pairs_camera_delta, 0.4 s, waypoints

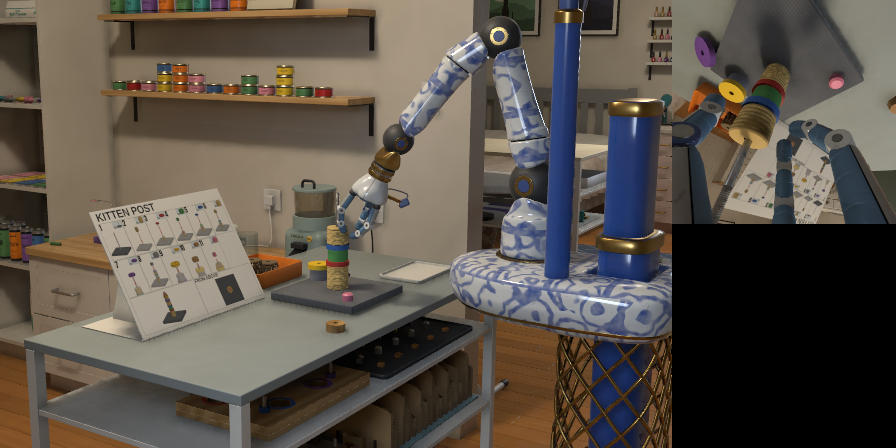R 35 15 2262, -44 85 29, -31 16 -94, 55, tips 0 -76 147, 13 7 147, -13 8 147. Base. Camera 620, 0 -98 -19

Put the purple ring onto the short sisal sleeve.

position x=+14 y=-3 z=-5 rotation rx=-0.1 ry=+0.0 rz=-0.3 grip=+2 thumb thumb_x=+0 thumb_y=-2 thumb_z=-1 index index_x=+0 index_y=+0 index_z=+0 middle middle_x=+1 middle_y=+0 middle_z=+0 | base forward=+0 left=+0 turn_left=+0.0
